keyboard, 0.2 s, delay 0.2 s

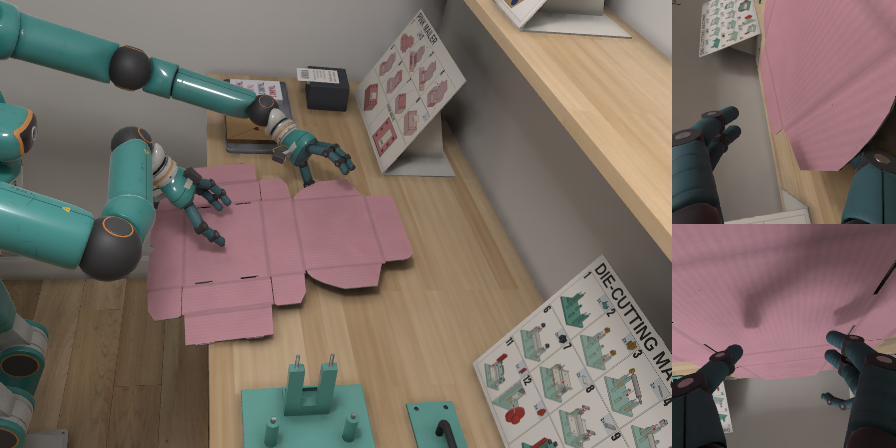R -126 851 1051, 67 73 11, -9 -7 99, 92, tips 0 -55 145, 12 54 146, -12 54 146. L 105 835 1201, 74 36 -57, -29 93 22, 98, tips 0 58 145, 12 -57 147, -12 -57 146. Base. Camera 1723, 8 62 78, 99 -13 0

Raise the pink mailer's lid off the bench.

R> d2 f14 L> x1
